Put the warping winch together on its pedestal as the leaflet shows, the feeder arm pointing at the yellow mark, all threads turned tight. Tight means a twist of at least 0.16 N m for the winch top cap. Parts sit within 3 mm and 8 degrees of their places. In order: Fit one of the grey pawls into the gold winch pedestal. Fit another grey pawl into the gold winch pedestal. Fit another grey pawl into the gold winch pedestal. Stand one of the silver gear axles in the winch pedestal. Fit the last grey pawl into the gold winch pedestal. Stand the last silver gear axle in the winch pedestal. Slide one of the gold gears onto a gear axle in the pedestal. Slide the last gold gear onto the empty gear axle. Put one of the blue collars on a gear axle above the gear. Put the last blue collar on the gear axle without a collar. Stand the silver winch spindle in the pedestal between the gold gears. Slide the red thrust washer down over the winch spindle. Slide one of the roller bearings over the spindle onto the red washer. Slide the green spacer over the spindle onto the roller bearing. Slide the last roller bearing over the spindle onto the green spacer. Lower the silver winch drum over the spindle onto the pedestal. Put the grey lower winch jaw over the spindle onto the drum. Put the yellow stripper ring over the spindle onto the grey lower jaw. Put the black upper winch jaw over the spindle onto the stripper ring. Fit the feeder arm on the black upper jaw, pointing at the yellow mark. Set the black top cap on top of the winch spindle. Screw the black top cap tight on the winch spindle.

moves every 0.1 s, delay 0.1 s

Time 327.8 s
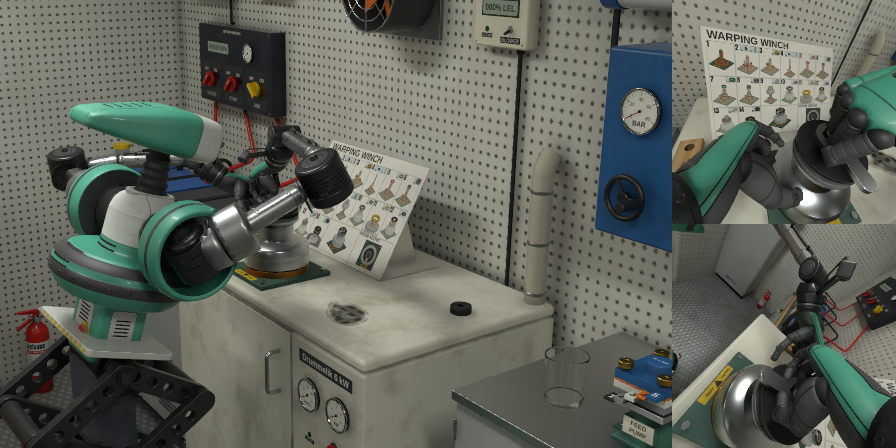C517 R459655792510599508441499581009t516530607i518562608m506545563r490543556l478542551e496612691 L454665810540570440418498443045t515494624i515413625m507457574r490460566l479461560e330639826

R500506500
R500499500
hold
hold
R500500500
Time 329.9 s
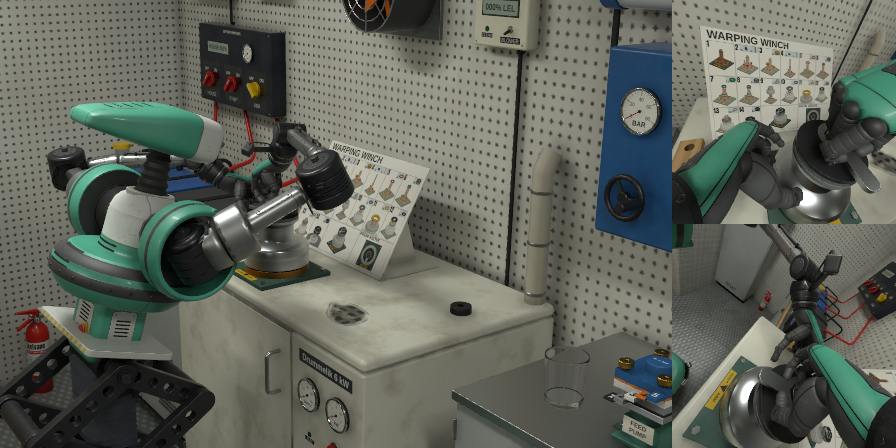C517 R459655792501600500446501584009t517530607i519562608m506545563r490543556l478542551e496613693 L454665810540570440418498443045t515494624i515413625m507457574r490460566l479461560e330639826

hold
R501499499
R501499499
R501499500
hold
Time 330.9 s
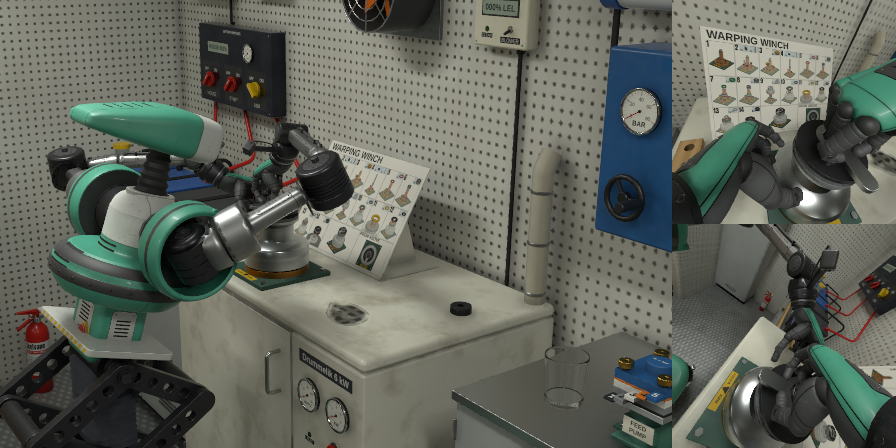C517 R459655792499600498447501585009t517530607i519562608m506545563r490543556l478542551e496614694 L454665810540570440418498443045t515494624i515413625m507457574r490460566l479461560e330639826

R499500498
Rt504522487i504479486
R501500499
hold
hold
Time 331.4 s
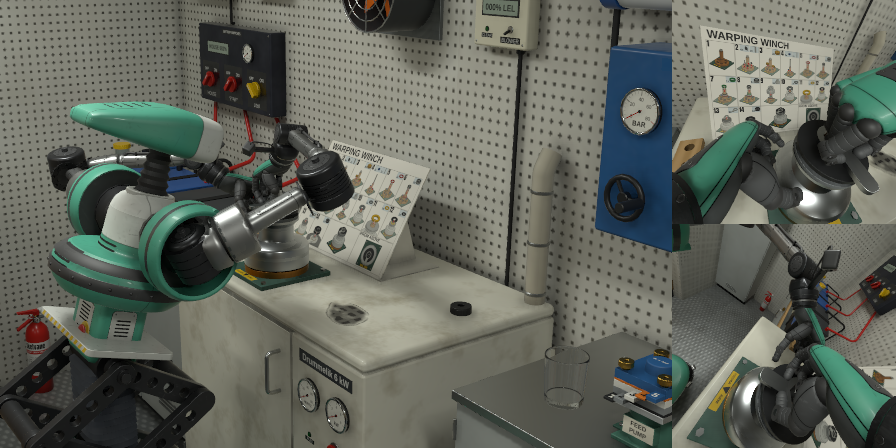C517 R458656792499600498446501584009t517530607i518562608m506545563r490543556l478542551e497614694 L454665811540570440418498443045t515494624i515413625m507457574r490460566l479461560e330639826

R502499500
hold
R501500501
hold
R500500500
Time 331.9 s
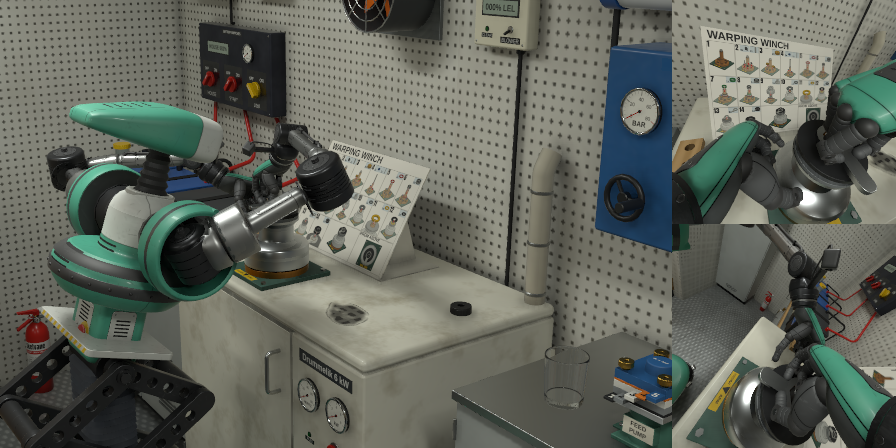C517 R458656792499600498446501584009t518530608i518562608m506545563r490543556l478542551e497614694 L454665810540570440418498443045t515494624i515413625m507457574r490460566l479461560e330639826

hold
R500500498
hold
hold
R501500499
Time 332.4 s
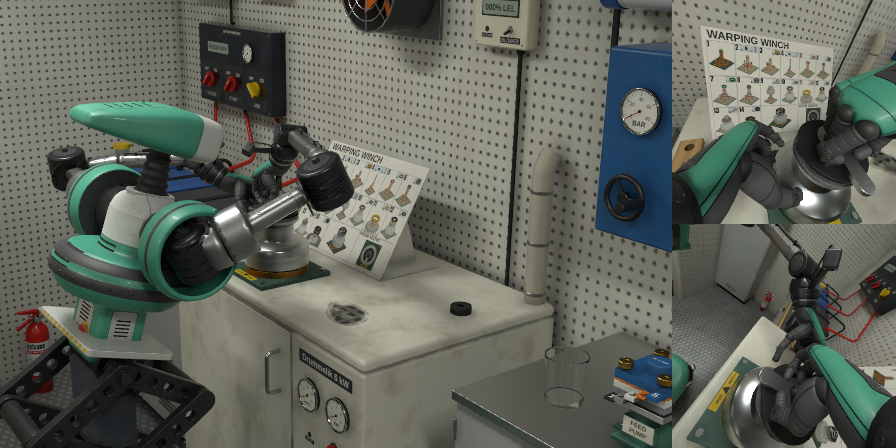C517 R458656792499600498446501584009t518530607i518562608m506545563r490543556l478542551e497614694 L454665811540570440418498443045t515494624i515413625m507457574r490460566l479461560e330639826

hold
hold
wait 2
R501501499
R501502499
R501502499e499498500
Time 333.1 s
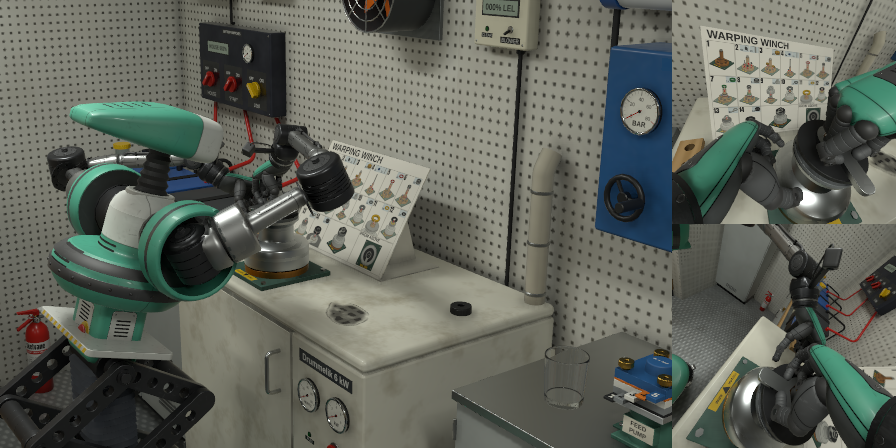C517 R458656792499600498446501584009t518530607i518562608m506545563r490543556l478542551e497615694 L454665811540570440418498443045t515494624i515413625m507457574r490460566l479461560e330639826

R501502499e499497499
hold
hold
hold
hold
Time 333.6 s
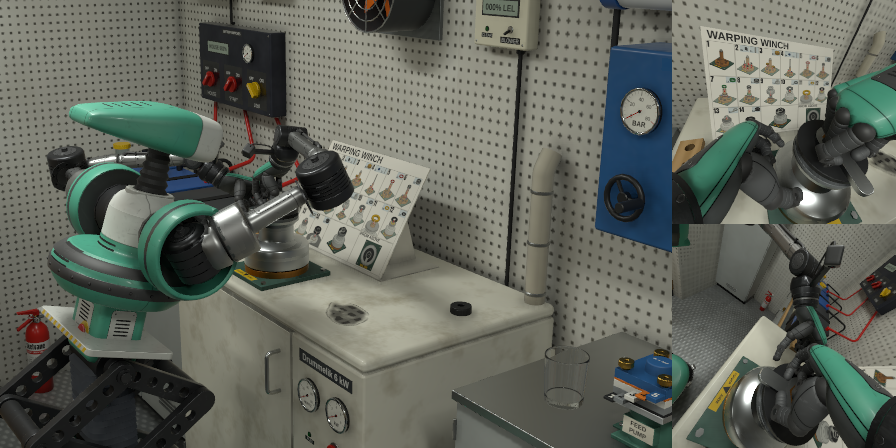C517 R458657792499600498446501584009t518530607i518562608m506545563r490543556l478542551e496614694 L454665810540570440418498443045t515494624i515413625m507457574r490460566l479461560e330639826

R500499500
hold
hold
hold
R501500499t502519490i504482489
Rt501508496i502492496
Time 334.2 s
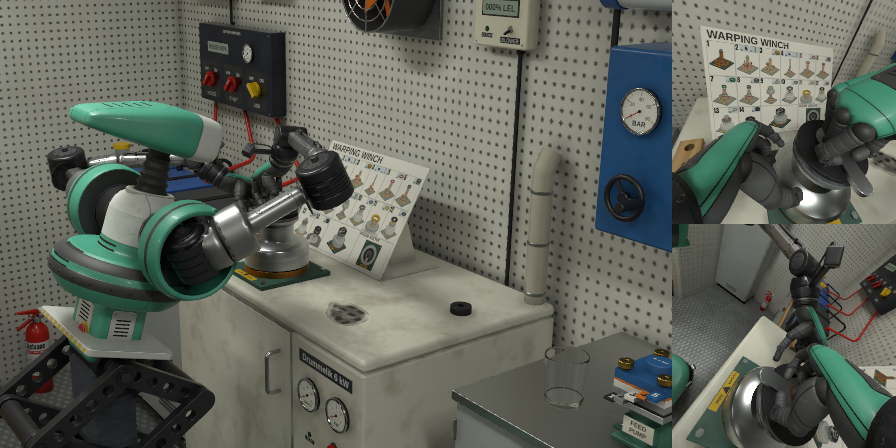C517 R458657792499600498446501584009t518530607i518562608m506545563r490543556l478542551e496614694 L454665811540570440418498443045t515494624i515413625m507457574r490460566l479461560e330639826

Rt500499500i500500501
Ri500501500
Rt500498500i499502500
Rt500497500i500502499
Rt499495500i499505499m500500501
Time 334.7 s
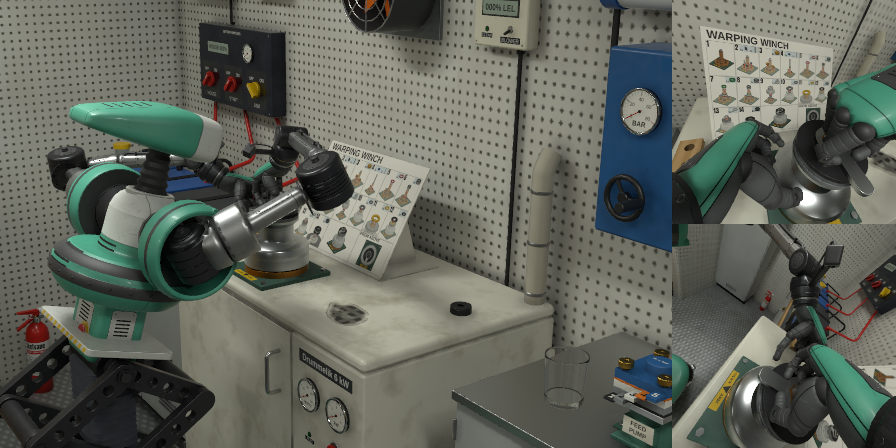C517 R459657792499600498447501585011t518528607i517564609m506545563r490543556l478542551e496614694 L454665810540570440418498443045t515494624i515413625m507457574r490460566l479461560e330639826

Rt499495500i499506499m500499505r500500503l500499501
Rt499498500m500500506r500499504l501498505
Rt500500499m500500506r500498507
R500499499m500500505l501498504
R503496491500502500500m500499505r500500503l500499504
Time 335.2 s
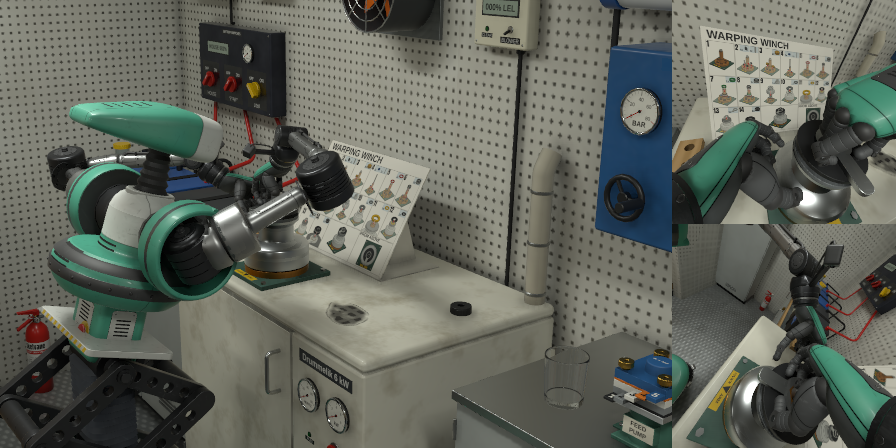C517 R459657792499600498447501585019t517524607i517570607m506545570r490541562l479540555e496614694 L454665810540570440418498443045t515494624i515413625m507457574r490460566l479461560e330639826

R509491481501504500500r500500502l500500504
R521491472501506501500r500500502l500500502
R533496468501508501500l500500501e509504458
R541503467502510502500r500499501e508508456
R545507469502510501500e506510456
